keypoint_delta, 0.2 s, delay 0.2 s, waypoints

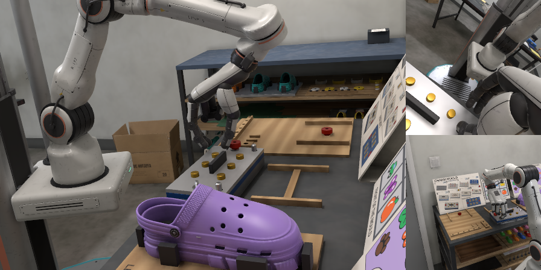R -8 353 1012, 0 100 -1, -94 0 33, 32, tips 32 41 176, 34 94 178, 9 94 178, -14 57 94, -30 55 85. Base. Camera 1224, -4 31 95, 99 11 0

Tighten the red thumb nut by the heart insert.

R502500507496500504504500500t486500500i500500500m500500500r500500500l500500500 B500500500
